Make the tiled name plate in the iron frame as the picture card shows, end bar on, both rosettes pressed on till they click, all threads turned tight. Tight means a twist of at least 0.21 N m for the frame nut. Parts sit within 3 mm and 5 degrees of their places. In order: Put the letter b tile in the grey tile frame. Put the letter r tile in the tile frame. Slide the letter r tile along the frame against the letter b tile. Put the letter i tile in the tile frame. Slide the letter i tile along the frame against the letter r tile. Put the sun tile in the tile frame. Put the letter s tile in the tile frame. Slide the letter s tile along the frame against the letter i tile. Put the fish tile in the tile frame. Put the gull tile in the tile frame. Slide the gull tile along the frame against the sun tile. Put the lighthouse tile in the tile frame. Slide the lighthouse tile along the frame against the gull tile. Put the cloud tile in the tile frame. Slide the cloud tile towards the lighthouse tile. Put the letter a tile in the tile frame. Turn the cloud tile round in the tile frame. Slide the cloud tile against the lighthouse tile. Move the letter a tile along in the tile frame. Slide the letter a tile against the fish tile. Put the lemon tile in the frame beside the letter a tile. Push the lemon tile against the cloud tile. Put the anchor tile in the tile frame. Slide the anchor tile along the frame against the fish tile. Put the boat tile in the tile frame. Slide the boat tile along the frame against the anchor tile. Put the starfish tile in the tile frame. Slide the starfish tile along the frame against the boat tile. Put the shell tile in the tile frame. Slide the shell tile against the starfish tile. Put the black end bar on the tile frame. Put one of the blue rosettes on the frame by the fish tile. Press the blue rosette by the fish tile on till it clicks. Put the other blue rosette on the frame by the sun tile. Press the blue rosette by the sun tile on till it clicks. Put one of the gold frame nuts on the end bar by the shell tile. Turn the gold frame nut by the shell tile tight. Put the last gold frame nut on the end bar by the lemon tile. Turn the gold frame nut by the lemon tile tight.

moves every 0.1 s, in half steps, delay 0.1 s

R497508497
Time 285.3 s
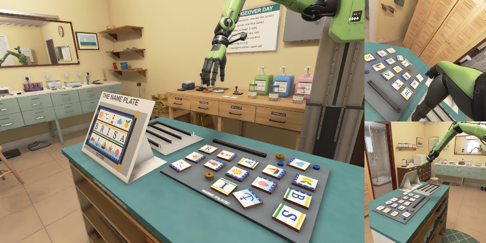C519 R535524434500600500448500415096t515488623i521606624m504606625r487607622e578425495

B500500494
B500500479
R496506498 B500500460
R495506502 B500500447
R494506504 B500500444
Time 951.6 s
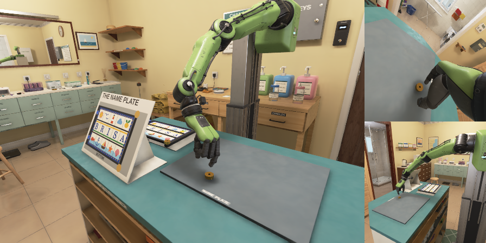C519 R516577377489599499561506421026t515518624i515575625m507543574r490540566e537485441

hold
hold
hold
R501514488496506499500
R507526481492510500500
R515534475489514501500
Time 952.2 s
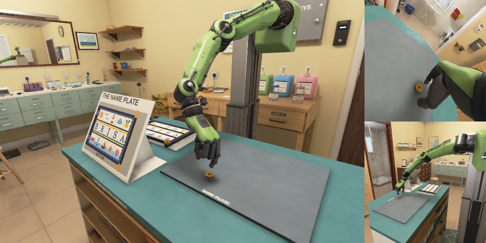C519 R517578376489599498559504419026t515518624i515575625m507543574r490540566e537485441

R517538475489514503500
R513534483493510504500
R504528493494502507500
R499522496497500505500
R499518498497500503500
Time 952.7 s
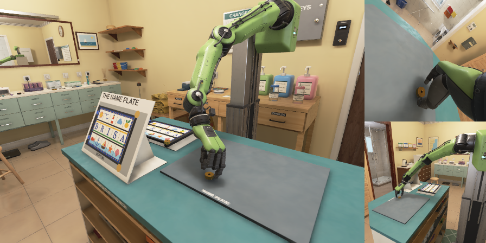C519 R520584372485598491553500415026t515518624i515575625m507543574r490540566e538490442

R499512496
hold
R499506496500500502500
hold
hold
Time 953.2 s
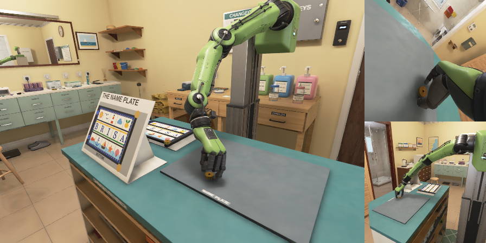C519 R520586372483598490552500415026t515518624i515575625m507543574r490540566e538491443

hold
hold
R497508497
R496510499498500501500
R496512499
R499512498498500501500
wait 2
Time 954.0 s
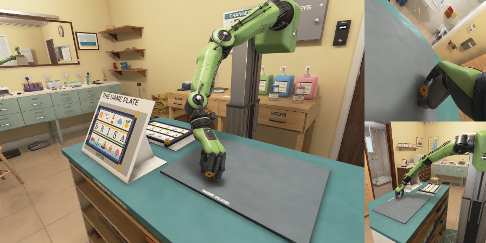C519 R519587372483598489552500415026t515518624i515575625m507543574r490540566e539492443

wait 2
Rt500505500i500496500
Rt500513500i500488500
hold
Rt500511500i500488500
Rt500501499i500498499
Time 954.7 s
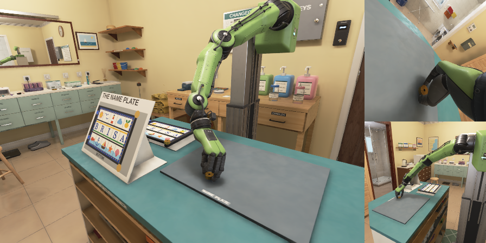C519 R519587372483598489552500415015t515526624i515568625m507543574r490540566e539493444

Rt501505498i501494498m500500498r500500498
Rt501509497i502490496m500500497r500500497
Rm500500497
Rt501511497i502489497m500500497r500500497
Rm500500497r500500497
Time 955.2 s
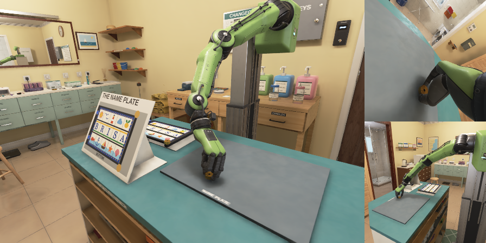C519 R519587372483598489552500415011t515528624i515565625m507543572r490540564e539493444

Rm500500497
Rm500500497r500500497
hold
Rm500500497r500501497
hold
R497500497m500500497r500501498
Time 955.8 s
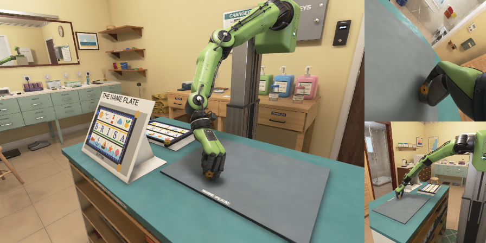C519 R519587372483598489552500415011t515529624i516565625m507543566r490541558e539493444

R497492495502498499500
R497484495507498498500
R498476493509496496500m500501499r499501499
R506476483509496496500
R522482469502496499500
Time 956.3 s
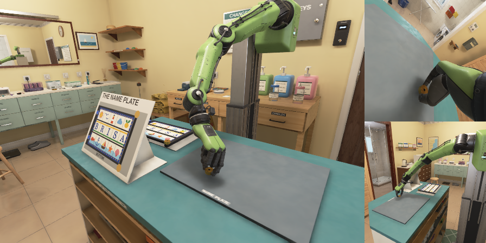C519 R519582372484599493554502416011t515529624i516565625m507544563r490542556e538489442

R549488444494496500500
R574484422487498503500
R597482411483500502500
R609478412483500504500
R620482425483502502500
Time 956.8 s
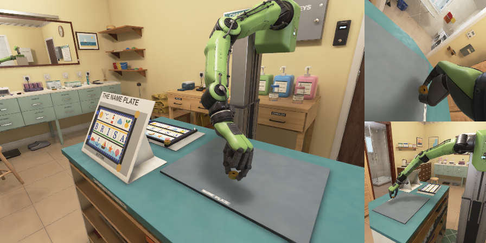C519 R534577358484598486555497417011t515529624i516565625m507544563r489542556e541484435

R630486444484506500500
R636492469484510498500
R638496494486512497500
R633500520491514496500
R623504544495516495500
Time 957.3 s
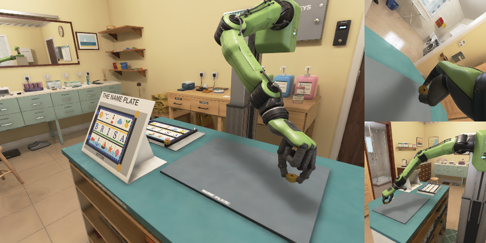C519 R570573347482595473549485414011t515529624i516565625m507544563r489542556e544483431

R609506565500518494500
R599504583502520492500
R582504599506522493500
R563510617510526494500
R535522629513526497500
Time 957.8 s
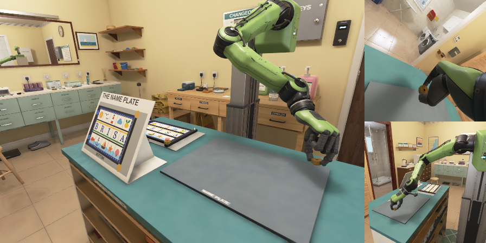C519 R596573368483596477532484407011t515529624i516565625m507544563r489542556e544491436

R510532631516528500500
R492534612516524502500
R487530581514516503500
R491522549508508502500
R496516524504504501500
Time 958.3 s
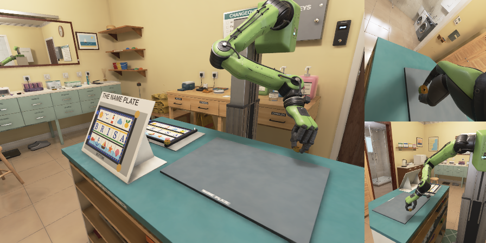C519 R598578393480598492514495401011t515529624i516565625m507544563r489542556e541501447

R499510510
hold
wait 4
R499508506
hold
hold
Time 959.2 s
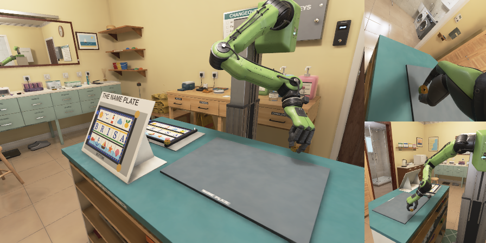C519 R597579396480598495512497401011t515529624i516565625m507544563r489542556e541502449

hold
R499506504 B499500501
B494500501
B486500500
B476500499
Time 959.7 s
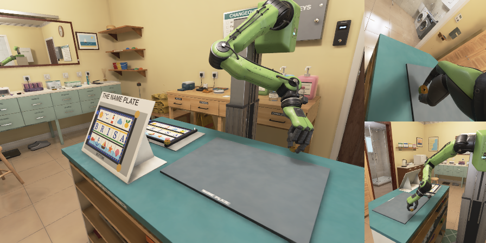C519 R596579396480598495512497401011t515529624i516565625m507544563r489542556e540502449

B466500498
B457500498
B450500498
B444500498
B438500498
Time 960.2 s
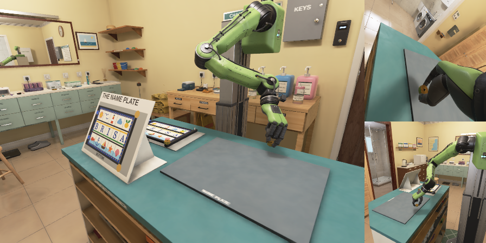C519 R580579410480598495512497401011t515529624i516565625m507544563r489542556e526502462

B433500498
B429500498
B427500498
B426500498
B427500498
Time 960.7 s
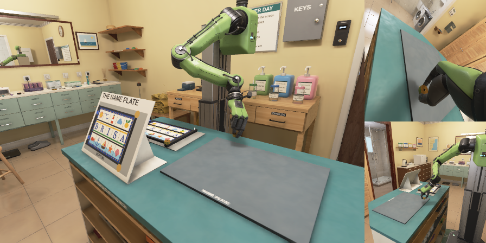C519 R552579434480598495511497401011t515529624i516565625m507544563r489542556e500502485

B429500497
B432500497
B435500498
B441500499
B448500499
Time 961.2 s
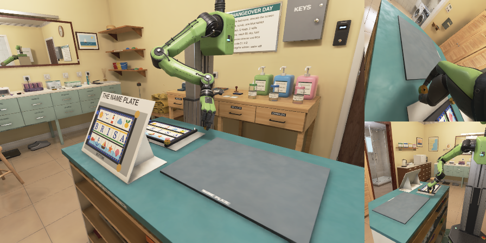C519 R525579458480598495510497401011t515529624i516565625m507544563r489542556e472502510

R504506501500500502500 B455500498
B463500499
B473500499
B482500500
B491500500
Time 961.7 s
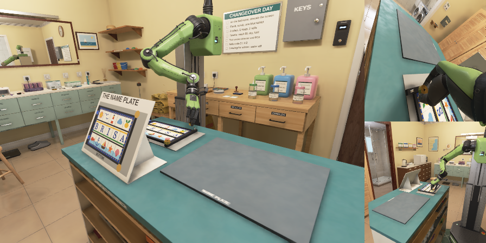C519 R510579472479598495510497401011t515529624i516565625m507544563r489542556e456502525

hold
R504508501
hold
hold
hold
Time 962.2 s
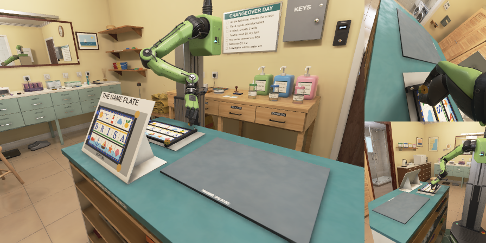C519 R509579472479598495510497401011t515529624i516565625m507544563r489542556e454502527

hold
hold
hold
hold
hold
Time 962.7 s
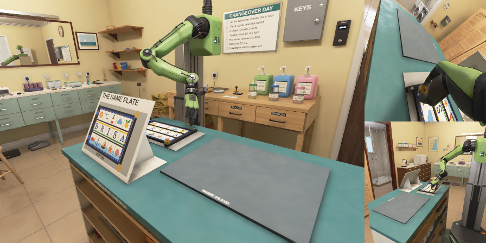C519 R509579472479598495510497401011t515529624i516565625m507544563r489542556e454502527

R514508503500504500500
R526512504500506498500
R530516505501506496500
R524518504501506494500
R514514503
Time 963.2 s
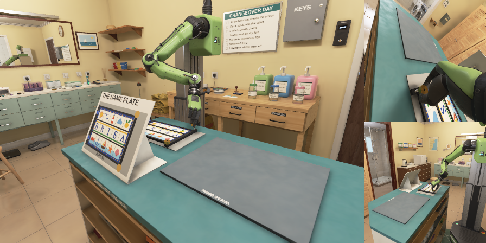C519 R513580473480598497507498400011t515529624i516565625m507544563r489542556e457508530

hold
hold
R502508500
hold
R503510503500500498500
R501510502
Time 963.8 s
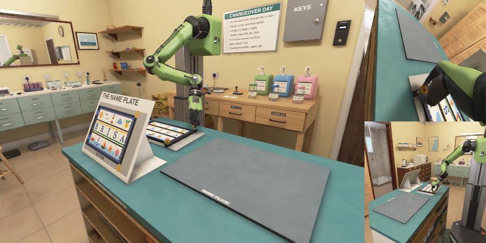C519 R514581472482598497505498400011t515529624i516565625m507544563r489542556e459511531

R500512502500498498500
R501510502
hold
hold
hold
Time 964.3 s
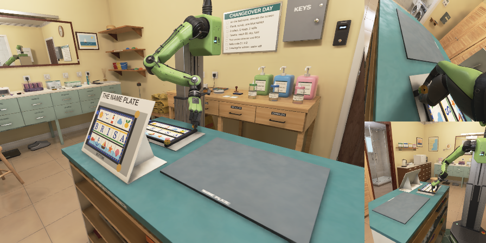C519 R514583472483599497506498400011t515529624i516565625m507544563r489542556e459511531

R501510504500500498500
R501512504
R499514504501500496500
R501512502
hold
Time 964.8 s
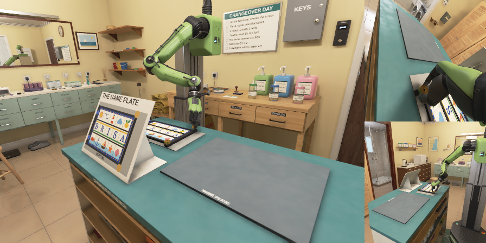C519 R514584473485599498506499400011t515529624i516565625m507544563r489542556e458511532

hold
hold
R503506503501512502500i501487497m500501499r500501500
R504504501503526505500t500511497
R504504501502540500500
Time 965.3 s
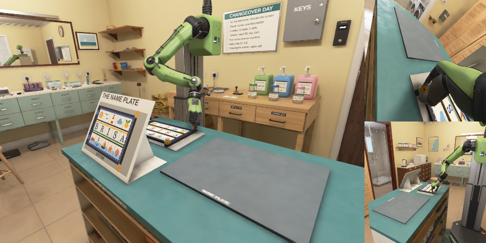C519 R514584473485599499500499400011t515529624i515565625m507545563r489543556e459512532

R502504500501552494500i502487496
R501504502498558491500
R500504502496560491500
R500504502496560493500
R501506502497560495500
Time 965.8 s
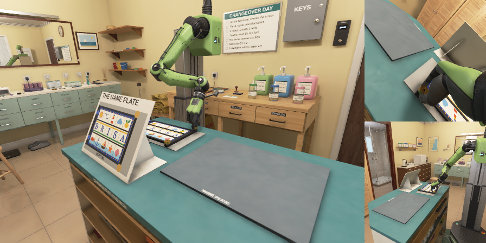C519 R514584472492600504455500411012t515528624i515565625m507545562r489543556e468521533

R504506501501558502500
R504506501508556508500
R504506499515546514500
R504504499519532515500
R504504499514516509500
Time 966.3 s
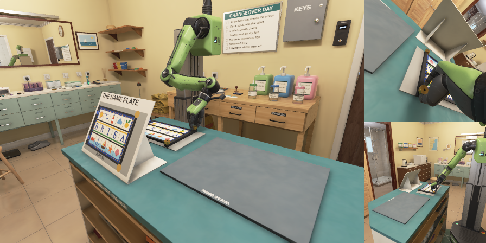C519 R514584472490599514419500441012t515529624i515565625m507545562r489543556e482529530

hold
hold
R503504503500500500500t501508498i502490497
Rt500503499i501497499
Rt500499500i500501500
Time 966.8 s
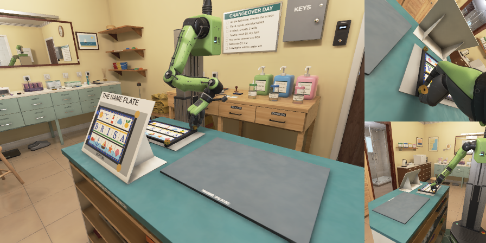C519 R514584472488598518416500445012t515529624i515565625m507545562r489543556e487531528

Rt499498500i499502500
Rt499496500i499503500
Rt500495500i500503500
Ri500504500m500499505r500498504
Rt500497500m500499506r500499505
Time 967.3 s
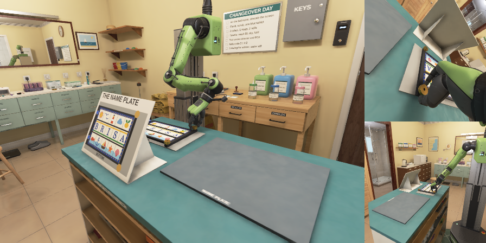C519 R514584473488598518416500445019t515524624i515570625m507545562r489543556e487531528

R502504500498496500500m499500506r500499505
R500504502488478491500t500499501m499500506r501499505
R499504504481456483500m500500505r501499505
R501504504487426487500m500500502r500499504
R505504503497404495500m500500502
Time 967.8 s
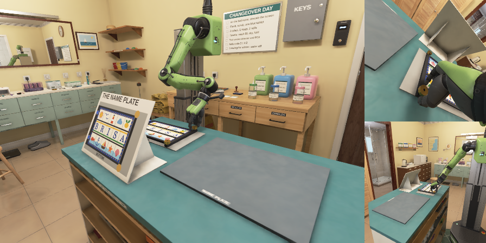C519 R514584472492599508430500429022t515522625i515573625m506544572r490541565e479528531

R510506502503392507500
R512508503503392515500
R509508504502392519500m500500502
R506508508498392516500
R504506509495390511500
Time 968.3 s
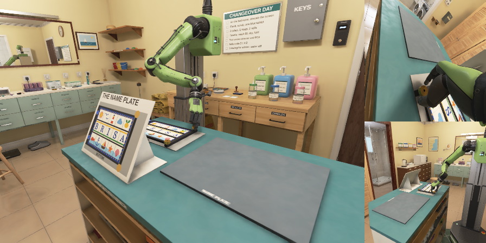C519 R515584472479598496517500401022t515522625i515573625m506544574r490541566e460513532

R502506509497392505500
R501506506500406502500
R500506502500426500500
R500506498500458500500
hold
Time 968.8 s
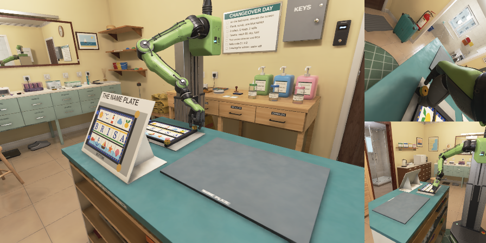C519 R515584473486597479583500444021t515522625i515573625m506544574r490541566e451491522

R503506497500498500500
hold
R503506497
Rt500505500i500496500
Rt501513500i501488500
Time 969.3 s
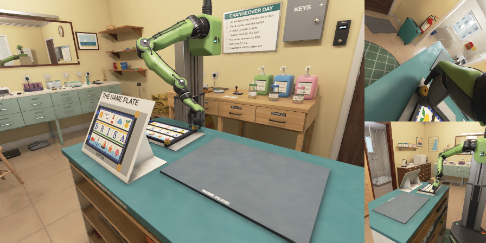C519 R515584473486597478584500446021t515522625i515573625m506544574r490541566e451489520

Ri501488500
Rt500503499i500497499
Rt501507497i501494497m500500498r500500499
Rt501511496i502489496m500500497r500500497
R505506497500506500500t501512497i502488497
